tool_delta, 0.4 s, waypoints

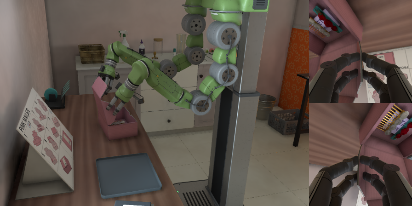R -279 512 1465, -31 82 -49, 78 -7 -62, 0, tips 18 -7 145, 18 5 145, -18 9 146, -18 -3 145. L -182 512 1229, -56 81 17, -18 8 -98, 0, tips 18 5 146, 18 -7 145, -18 -9 146, -18 3 145. Base. Camera 1475, 1 36 93, 100 -2 0

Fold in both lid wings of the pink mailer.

R509525498532492532501t500526483i500464474m500459471r500537472 L507478498470495469500t500472481i500537474m500541470r500466475 B500500500
